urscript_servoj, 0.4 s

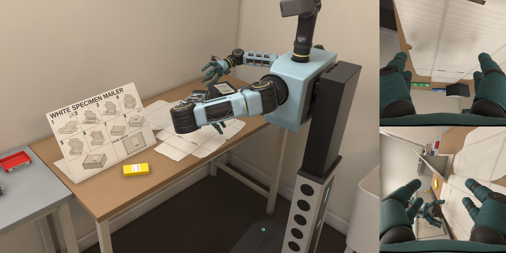R joints 46 48 -49 78 132 -55 82, 586 -146 192, 28 92 -28, 23 -35 -91, 71, tips 19 -43 131, 19 44 132, -19 44 131, -19 -45 131. L joints 74 53 -97 120 77 -50 -102, 403 71 75, 10 -46 -88, 98 20 0, 112, tips 19 66 131, 19 -66 131, -19 -66 131, -19 66 131. Torso joints 759. Base. Camera -428 1284 991, 52 -67 -53, -78 -62 1
servoj([0.8086, 0.8387, -0.8540, 1.3559, 2.3075, -0.9594, 1.4331]) # right
rq_move(93) # right
set_thumb([0.019, -0.043, 0.131]) # right
set_index([0.019, 0.044, 0.132]) # right
set_middle([-0.019, 0.044, 0.131]) # right
set_ring([-0.019, -0.045, 0.131]) # right
servoj([1.2969, 0.9335, -1.6955, 2.0927, 1.3476, -0.8708, -1.7759]) # left
rq_move(0) # left
set_thumb([0.019, 0.066, 0.131]) # left
set_index([0.019, -0.066, 0.131]) # left
set_middle([-0.019, -0.066, 0.131]) # left
set_ring([-0.019, 0.066, 0.131]) # left
set_torso([0.759])
set_base([0.000, 0.000, 0.0000])

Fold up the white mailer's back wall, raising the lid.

servoj([0.7738, 0.7874, -0.8473, 1.2673, 2.3108, -0.9817, 1.3498]) # right
rq_move(145) # right
set_thumb([0.019, -0.031, 0.131]) # right
set_index([0.019, 0.034, 0.132]) # right
set_middle([-0.019, 0.034, 0.132]) # right
set_ring([-0.019, -0.034, 0.132]) # right
servoj([1.1063, 0.9034, -1.6943, 2.0330, 1.2128, -0.5087, -1.7559]) # left
set_base([0.000, 0.000, -0.0001])
